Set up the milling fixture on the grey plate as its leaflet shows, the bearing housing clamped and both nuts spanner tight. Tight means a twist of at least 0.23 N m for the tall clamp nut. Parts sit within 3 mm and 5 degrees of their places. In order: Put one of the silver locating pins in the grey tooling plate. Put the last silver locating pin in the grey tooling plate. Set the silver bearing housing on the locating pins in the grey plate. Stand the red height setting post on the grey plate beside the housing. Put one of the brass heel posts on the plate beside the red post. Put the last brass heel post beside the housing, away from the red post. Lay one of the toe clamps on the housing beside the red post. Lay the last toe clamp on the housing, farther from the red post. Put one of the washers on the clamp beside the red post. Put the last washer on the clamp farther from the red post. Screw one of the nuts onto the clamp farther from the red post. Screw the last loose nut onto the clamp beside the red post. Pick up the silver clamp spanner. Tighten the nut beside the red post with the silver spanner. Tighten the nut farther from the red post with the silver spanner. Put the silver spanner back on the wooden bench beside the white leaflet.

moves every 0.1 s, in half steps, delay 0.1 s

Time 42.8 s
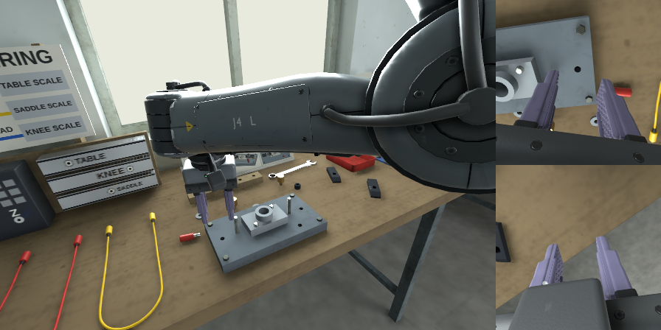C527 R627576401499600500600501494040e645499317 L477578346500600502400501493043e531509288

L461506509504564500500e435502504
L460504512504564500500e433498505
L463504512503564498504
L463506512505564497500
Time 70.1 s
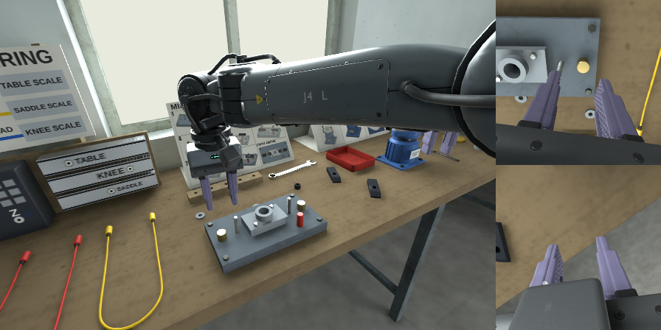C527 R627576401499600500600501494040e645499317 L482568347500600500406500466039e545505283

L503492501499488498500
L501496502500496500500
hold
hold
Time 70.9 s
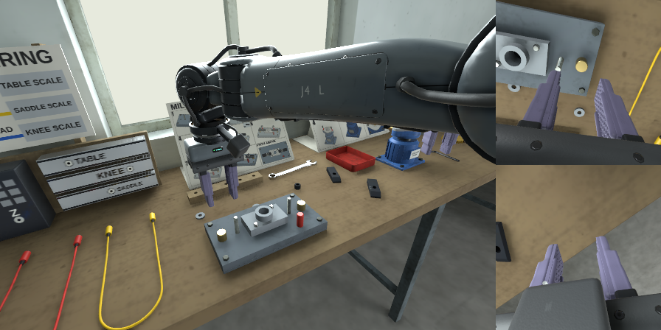C527 R624575401500600500600500494040e642499316 L479567346501600500410500457039e541505282

B514542500
B516550500
B518555500
B520558500
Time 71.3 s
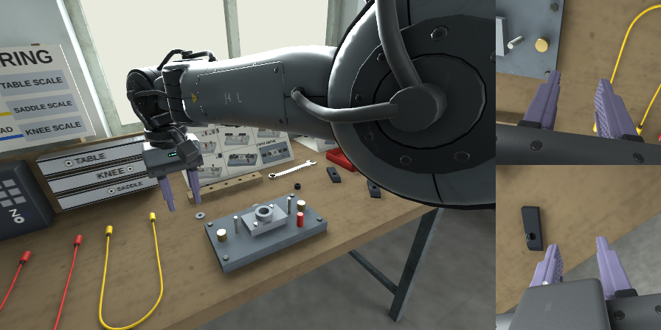C527 R601576398499600500600501494040e619499314 L456567343500600500410500457039e518505279

B520558500
B518555500
L502502499 B516550500
B514542500
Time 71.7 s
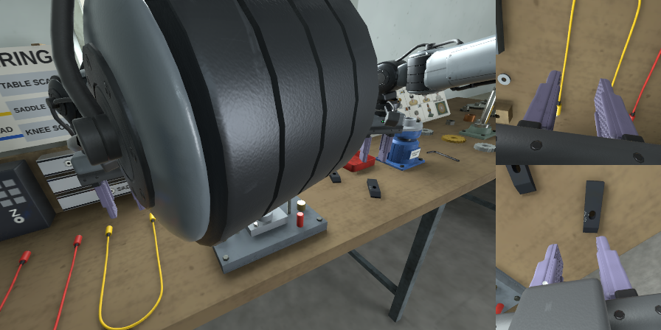C527 R575576395499600500600501494040e594499311 L430567340500600500410500457039e493505276

B511532500
B507520500
B502508500
hold
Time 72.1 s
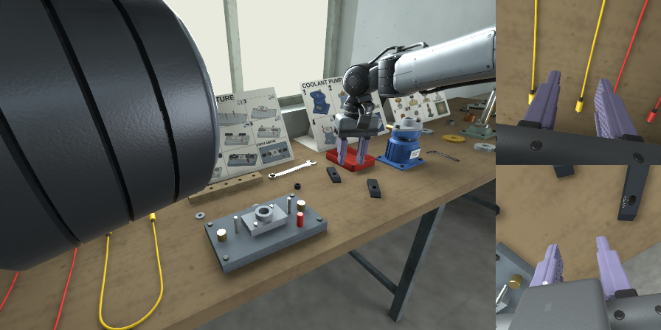C527 R564576394499600500600501494040e584499310 L419567339500600500410500457039e483505275

hold
hold
hold
hold
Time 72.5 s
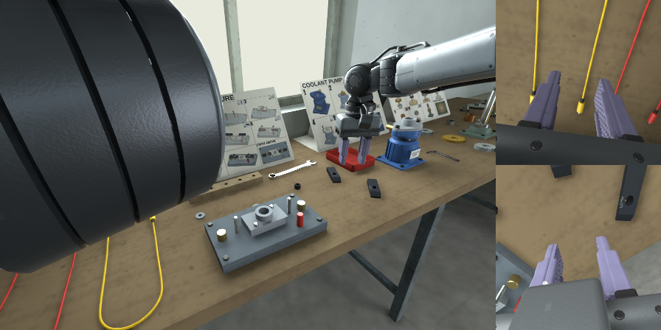C527 R565576394499600500600501494040e584499309 L420567339500600500410500457039e483505275

hold
R518512503500506500508
R537524508500512500500
R554534512500516500500
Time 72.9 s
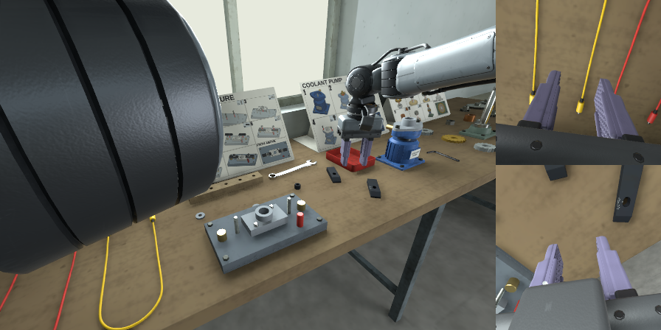C527 R568577394499600500600501491040e583499309 L420567339500600500410500457039e483505275

R565542515500518500500
R566544514499518498500
R561538513499518498500
R546528510502514499500
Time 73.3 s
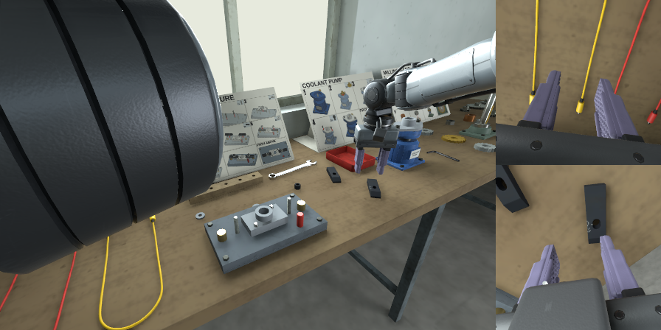C527 R583587398500600499597500476048e577502315 L420567339500600500410500457039e483505275

R529518506502510499500
R515510503
R505502501
hold
